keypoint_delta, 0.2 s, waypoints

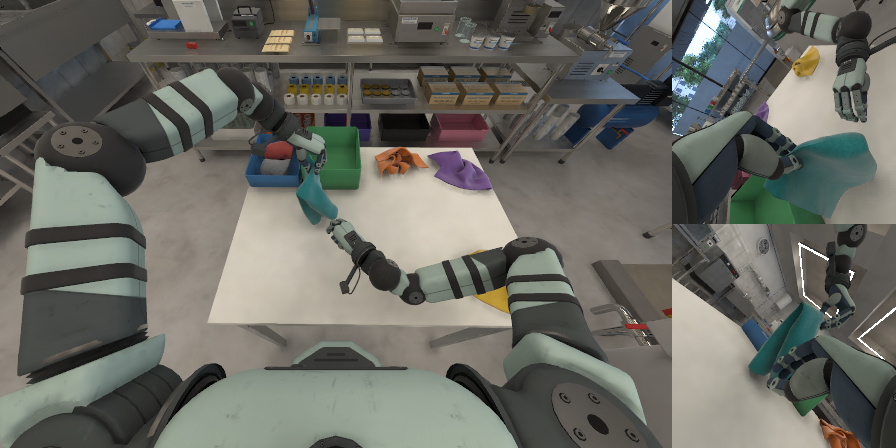R -11 547 330, -38 76 53, -43 -65 62, 8, tips 13 29 104, 18 49 106, 3 50 105, -11 50 102. L -54 409 444, 7 100 -1, -100 7 2, 4, tips 12 -24 105, 18 -42 105, 3 -41 106, -10 -39 103. Base. Head 0 56. Camera 1411, 0 83 56, 100 0 0

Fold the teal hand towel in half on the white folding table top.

R511500512498498503502504498t500500500i500501500m500500500 L511500511504499501496500501t504468486i498519490m501511493r500500499 B490510500
